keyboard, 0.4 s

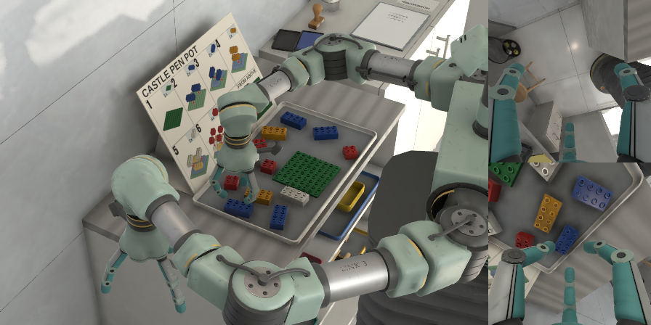R -19 1289 1395, 0 100 0, -35 0 -94, 51, tips 0 -34 147, 29 17 147, -29 17 147. L -170 1113 970, 0 100 0, 31 0 95, 142, tips 0 82 147, 71 -41 147, -71 -41 147. Base. Camera 2171, 0 65 76, 100 0 0

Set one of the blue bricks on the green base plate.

R> f4
